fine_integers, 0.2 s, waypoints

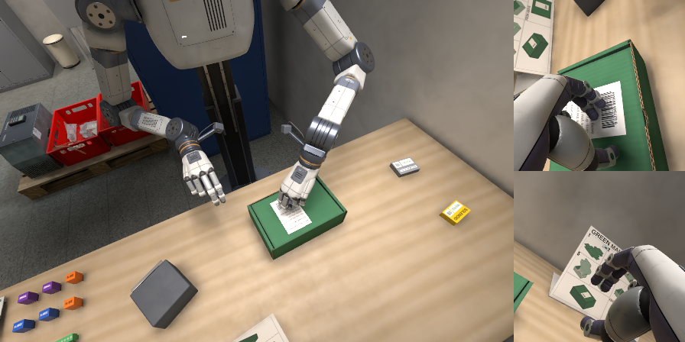R 465 -91 189, 66 12 -75, 73 14 67, 40, tips 15 19 124, 24 75 125, 6 74 125, -10 40 66, -21 39 60. L 479 120 96, -4 7 -100, -51 85 8, 46, tips 15 -19 125, 24 -85 126, 7 -75 126, -10 -40 66, -21 -39 60. Base. Camera 824 -21 726, -60 8 -79, 26 96 -11
46491,-9053,18885,16407,19812,7557,3999,1461,1943,12416,2402,7468,12507,636,7416,12501,-1005,4041,6577,-2148,3872,5956,47932,12035,9636,8367,-30099,-1208,4601,1535,-1904,12473,2394,-8500,12624,679,-7510,12590,-975,-4036,6603,-2141,-3893,6001,0,0,0

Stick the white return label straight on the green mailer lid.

46509,-8938,18811,16390,19785,7528,3979,1474,1939,12418,2399,7473,12505,634,7422,12497,-1011,4043,6561,-2075,3894,5873,45867,11909,8840,8204,-29989,-1616,4223,1543,-1914,12474,2594,-7700,12624,676,-7489,12585,-979,-4055,6589,-2160,-3871,5958,2,0,7
